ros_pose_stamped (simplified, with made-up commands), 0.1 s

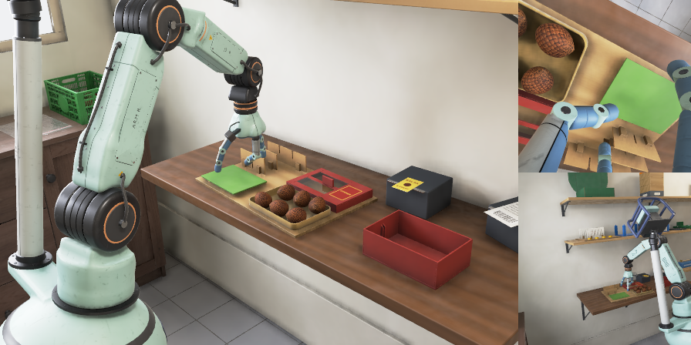R 441 125 93, 1 2 -100, 12 99 2, 99, tips 0 9 135, 71 41 147, -71 41 147. Base. Camera -412 -925 675, 59 70 -41, 75 -66 -5
pose: {position: {x: 0.4409, y: 0.1253, z: 0.0932}, orientation: {x: 0.062, y: 0.998, z: 0.008, w: 0.005}}
gripper: {position: 0.0986}
thumb: {thumb_x: 0.0000, thumb_y: 0.0086, thumb_z: 0.1348}
index: {index_x: 0.0707, index_y: 0.0408, index_z: 0.1467}
middle: {middle_x: -0.0707, middle_y: 0.0408, middle_z: 0.1467}
base: {forward: 0.0000, left: 0.0000, turn_left: 0.000}

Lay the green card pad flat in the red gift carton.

pose: {position: {x: 0.4427, y: 0.1296, z: 0.0636}, orientation: {x: 0.035, y: 0.999, z: 0.001, w: -0.001}}
gripper: {position: 0.0992}
thumb: {thumb_x: 0.0000, thumb_y: 0.0087, thumb_z: 0.1357}
